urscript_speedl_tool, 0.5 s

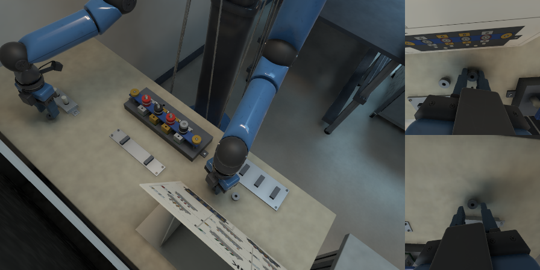R -413 748 532, 0 100 0, -92 0 40, 39. L 143 772 307, 0 100 0, -60 0 80, 25. Base. Camera 1588, 11 84 53, 99 -13 0

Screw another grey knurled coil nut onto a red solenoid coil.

speedl(in_tool([0.000, 0.000, 0.000, 0.00, 0.00, 0.00]), a=5) # right
rq_move(150) # right
speedl(in_tool([0.001, 0.048, -0.110, 0.00, 0.00, -0.52]), a=5) # left
rq_move(216) # left
set_base([0.000, 0.000, 0.000])
